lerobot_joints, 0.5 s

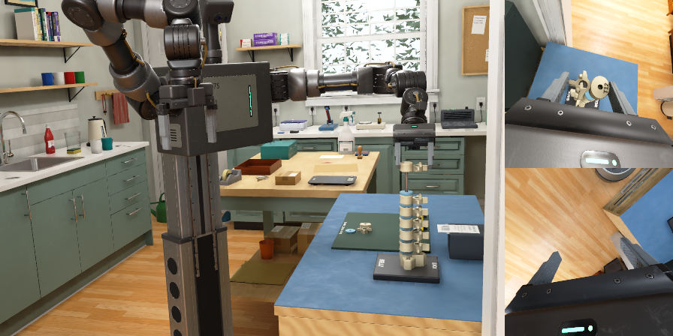R joints -32 138 34 104 -70 36 138, 481 -413 430, 0 0 -100, 0 100 0, 110. L joints 92 43 -94 90 -42 9 -97, 663 180 304, 37 -60 -70, -85 -52 0, 71. Torso joints 916. Base. Camera 1450 -1097 577, -74 65 -18, 67 74 -5
{"right_j1.pos": -32.0, "right_j2.pos": 138.4, "right_j3.pos": 34.2, "right_j4.pos": 104.2, "right_j5.pos": -70.2, "right_j6.pos": 35.8, "right_j7.pos": 138.4, "right_grip.pos": 100, "left_j1.pos": 91.8, "left_j2.pos": 42.9, "left_j3.pos": -94.3, "left_j4.pos": 90.5, "left_j5.pos": -42.1, "left_j6.pos": 8.5, "left_j7.pos": -96.8, "left_grip.pos": 65, "t1.pos": 915.5, "forward.pos": 0.0, "left.pos": 0.0, "turn_left.pos": 0.0}

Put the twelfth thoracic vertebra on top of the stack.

{"right_j1.pos": -32.0, "right_j2.pos": 138.4, "right_j3.pos": 34.2, "right_j4.pos": 104.3, "right_j5.pos": -70.2, "right_j6.pos": 35.8, "right_j7.pos": 138.4, "right_grip.pos": 100, "left_j1.pos": 91.0, "left_j2.pos": 42.8, "left_j3.pos": -94.4, "left_j4.pos": 90.3, "left_j5.pos": -41.5, "left_j6.pos": 8.2, "left_j7.pos": -97.3, "left_grip.pos": 56, "t1.pos": 915.5, "forward.pos": 0.0, "left.pos": 0.0, "turn_left.pos": 0.0}
